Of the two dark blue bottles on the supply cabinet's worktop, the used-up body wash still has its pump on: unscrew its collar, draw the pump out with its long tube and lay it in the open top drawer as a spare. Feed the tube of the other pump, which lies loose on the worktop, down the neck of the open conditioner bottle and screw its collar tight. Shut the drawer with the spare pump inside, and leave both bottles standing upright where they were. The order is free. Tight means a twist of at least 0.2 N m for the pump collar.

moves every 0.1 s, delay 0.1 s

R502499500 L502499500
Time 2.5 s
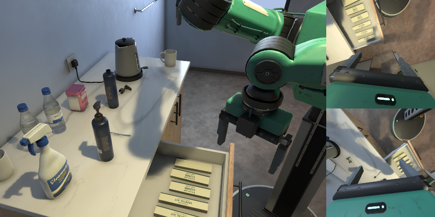C536 R526577490499600500572500431110e524534399 L543601339501600500572500431110e627530302

R502497500 L502497500
R502492500e501495497 L502492500e498495500
R502484500e501487497 L502484500e498487500
R502477501e501481498 L502478500e499480500
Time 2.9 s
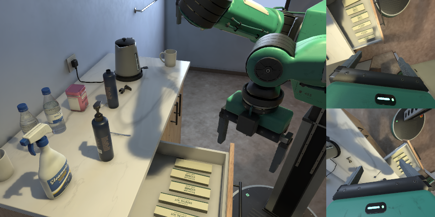C536 R526574490499600500572500431110e524533399 L543599338501600500572499431110e627529302

R502473501e501479498 L502473501e499479501
R502473500e501479498 L502473500e499479501
R502475500e501480497 L502475500e499479501
R502477500e501481497 L502477500e499481500
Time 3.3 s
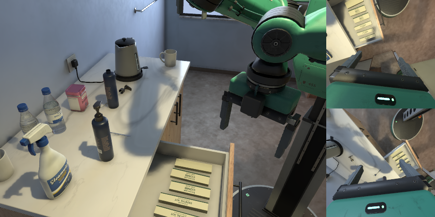C536 R526564490499600500572500431110e524523400 L543588339501600500572499431110e627520302

R502478500e501481497 L501478500e498481500
R502479500e500482497 L502479500e498481500
R502478500e500481497 L502478500e498480500
R502477500e501480497 L502477500e499479500
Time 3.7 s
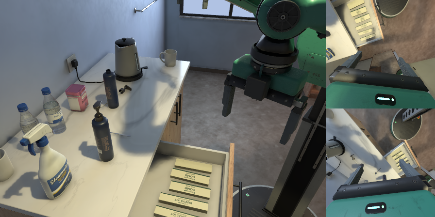C536 R526555490499600500572500431110e524514400 L543579339501600500572499431110e627511303

R502477500e501480497 L502477500e498480500
R502478500e501481497 L502478500e498480500
R502482500e500483497 L502482500e498482500
R502489500e500489497 L502488500e498488500
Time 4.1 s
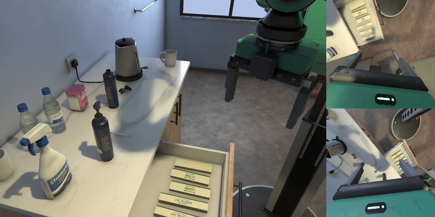C536 R526546490499600500572500431110e524505400 L543570338501600500572499431110e627501302

hold
hold
R502498500
hold
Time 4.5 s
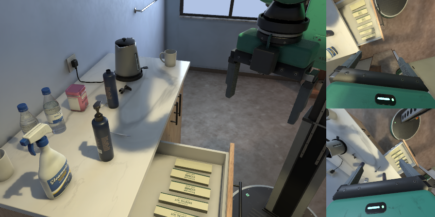C536 R526544490499600500572500431110e524502399 L543569339501600500572499431110e627498302

hold
R498500501502497500460
R492504501506494498460
R482509501511489496460
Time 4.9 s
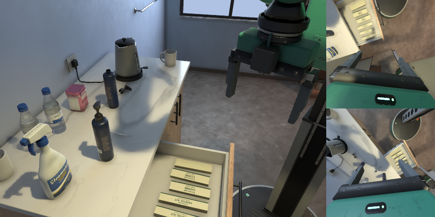C536 R525545490500600502574501433095e524502399 L543568339501600500572499431110e627498302

R472513501516484493478
R464517501520479490500
R459519502522476487500
R457520503522476484500
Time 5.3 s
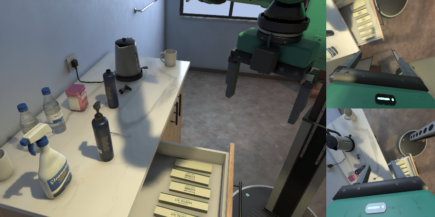C536 R511551491508596527589505455062e526518390 L543568338501600500572499431110e627498302

R457519503522477482500
R457518503521478480500
R457517503521479478500
R457517502520481476500
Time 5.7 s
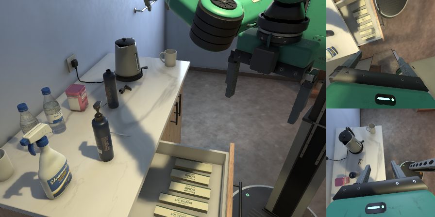C536 R492559491518578560598488485062e528541385 L543568339501600500572499431110e627498302

R456517501520483475500
R456516501519484473500
R456516501519486471500
R457514501518489471500
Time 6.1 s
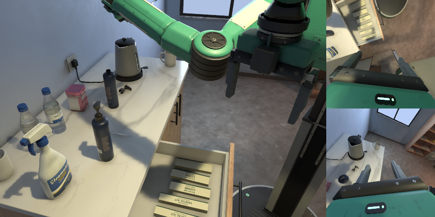C536 R472566491525548584588453501062e528562389 L543568338501600500572499431110e627498302

R458514500518490471500
R461511498517490472500
R464510496517488472500
R468508495515486474500
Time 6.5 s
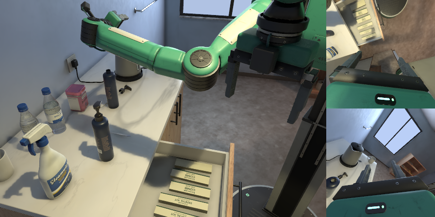C536 R454572490525513596561421495062e525577400 L542568339501600500572499431110e627498302

R472507494514483475500
R476504492513479477500e518524499
R479504490513476478500
R482503488513474479500
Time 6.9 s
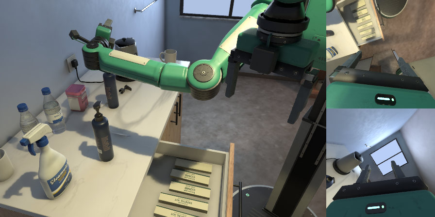C536 R441576487499488599531406489062e529588404 L543568339501600500572499431110e627498302

R484502487514472480500
R485502486515472480500
R486502485517473481500
R486502485519473482500
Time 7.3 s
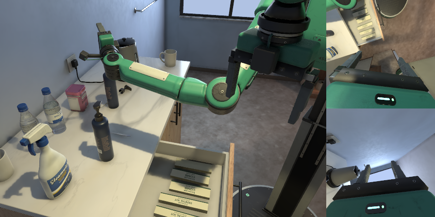C536 R434578481456474586509403476062e543601401 L543568338501600500572499431110e627498302

R486503484520473484500
R486503483522473485500
R487503482523474487500
R488503481524474488500
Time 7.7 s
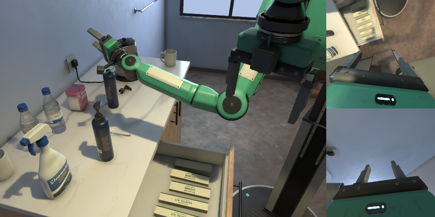C536 R428580474422467553502414449062e555615410 L543568338501600500572499431110e627498302

R489503481525474490500
R490503481526473492500
R491504480526473494500
R493505478527475494500 L502499501
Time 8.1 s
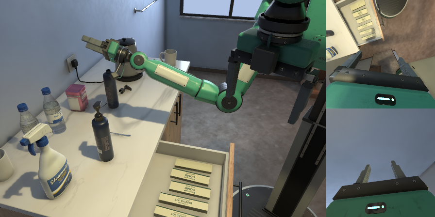C536 R423582466406468509515436424062e562630445 L543568338501600500572499431110e627498302

R495507476527478493500
R498508474527481491500
R500509473528484490500
R503510473529488489500
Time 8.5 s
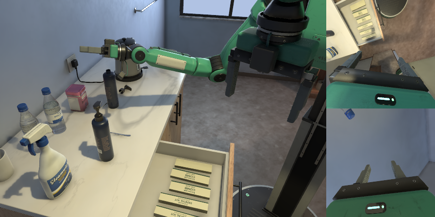C536 R421587457406483471534466412062e561624493 L543568339501600500572499431110e627498302

R505513473531491487500
R508514472531493484500
R510514473532495483500 L502499500
R511514473532494483500
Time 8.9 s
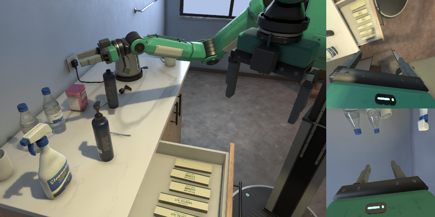C536 R423593446410518459541499409062e553611509 L543568339501600500573499431110e627498302

R512514474531492482500
R513515474530489481500
R514515475529487480500e452446501
R514514476528486480500e454451490
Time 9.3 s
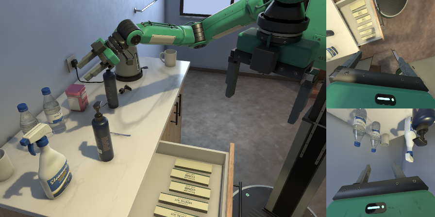C536 R427600434425557466556526421062e538593515 L543568339501600500572499431110e627498302

R514512477526485480500e459463478
R515512479524483479500e464479466
R516513478523481478500e468494454
R517513476521480477500
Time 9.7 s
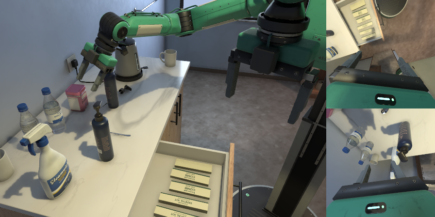C536 R432606425453586479580531448062e521577508 L543568338501600500572499431110e627498302

R517511475518479476500
R516509477515480477500
R514506480512483480500
R511504486508488486500
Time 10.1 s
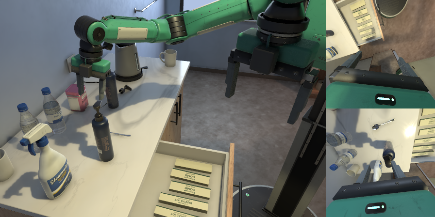C536 R438611415488599494598511481062e511577487 L542568338501600500572499431110e627498302

R508502492504492491500
R505500498502496496500
hold
R502498501500500500500 L502499501
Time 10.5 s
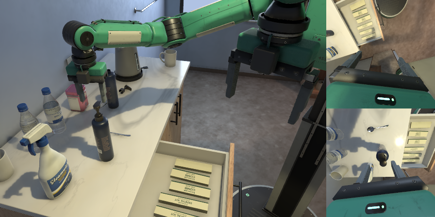C536 R440612412500600500600500491062e508577476 L543568338501600500572499431110e627497302

R502499500
hold
R502502499500502500500
R503506499500503500500
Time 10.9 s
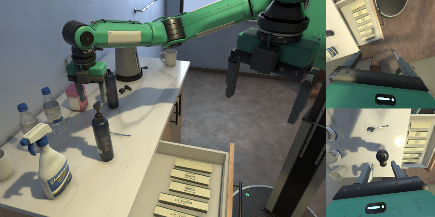C536 R440612412500600500600500491062e507577476 L543568339501600500572499431110e627497302

R505514498500506500500
R506521497500509501500
R505525497500509501500
R505525498500507500500
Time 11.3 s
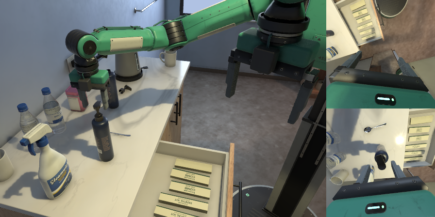C536 R441620411500600500598500481062e509579476 L543568339501600500572499431110e627497302

R504523499500504500500
R503520500500502500500
R502514500
R502508500
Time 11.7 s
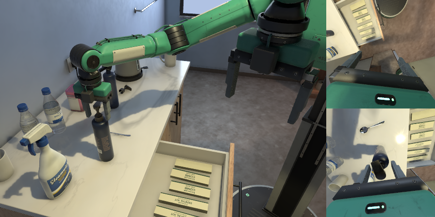C536 R442629410500600500597500476062e511583475 L543568339501600500572499431110e627497302

R502503500
hold
hold
R501498500500500500463
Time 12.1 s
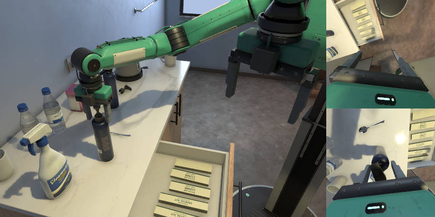C536 R442631410500600500597500476062e511584475 L543568339501600500572499431110e627497302

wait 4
R502498500500500500495
hold
hold
hold
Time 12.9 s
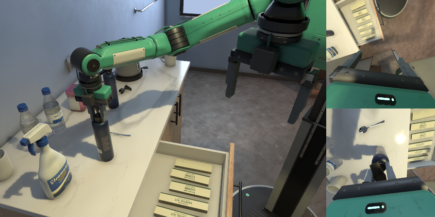C536 R442631410500600500597500476029e511584475 L543568339501600500572499431110e627497302

hold
R503497501
R504496501
hold
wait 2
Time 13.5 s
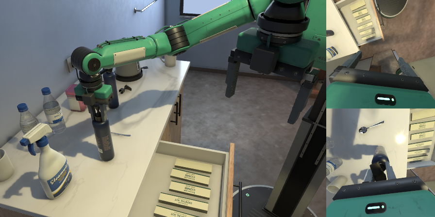C536 R442631410500600500597500476029e511584475 L543568339501600500572499431110e627497302

R502494499 L501502500500497501480
R503490500 L500506499500493502500
R507485501500501501500 L499512499500486503500
R513483502500502501500 L497517498500479504500
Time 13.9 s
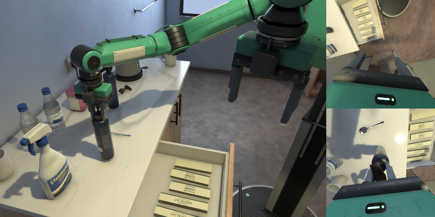C536 R443628410500600500597500476029e511584475 L542570338499600500577501436090e627498302

R524484503500505500500 L496522498500473505500
R535486505499507500500 L495526497500469506500
R545489507499508500500 L494528498501467506500e493505504
R551490509499510500500 L493528497502467507500e492504505
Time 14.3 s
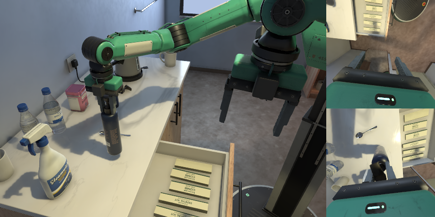C536 R453623412499600499595501469029e513584483 L539581337493600498596507472090e626499302

R554491509499511500500 L493527498502467507500
R555491508499511500500e510493532 L494528497503467507500
R554491507500510500500e507485532 L494528497504467507500
R554492507500511500500e507486527 L494528496505467508500
